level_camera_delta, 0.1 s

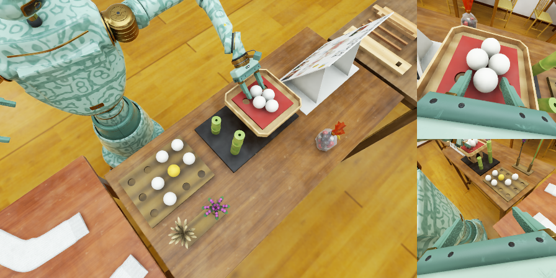R -591 616 314, 73 68 12, 19 -2 -98, 110. L 191 807 547, 49 65 -58, -76 -1 -65, 64. Base. Camera 945, 0 92 38, 100 0 0

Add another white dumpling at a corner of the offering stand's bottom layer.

L501500501 B500500500
